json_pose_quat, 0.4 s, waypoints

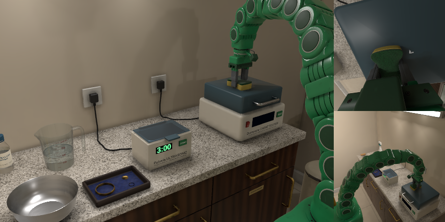R 675 -207 219, -1 0 -100, 0 -100 0, 46. Camera -263 788 628, 77 -51 -38, -55 -84 0
{"arm": {"position": [0.675, -0.207, 0.219], "rotation": [0.001, -1.000, 0.002, 0.003], "gripper": 0.046}}

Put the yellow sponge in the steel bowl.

{"arm": {"position": [0.675, -0.204, 0.218], "rotation": [0.004, -1.000, 0.002, 0.004], "gripper": 0.043}}
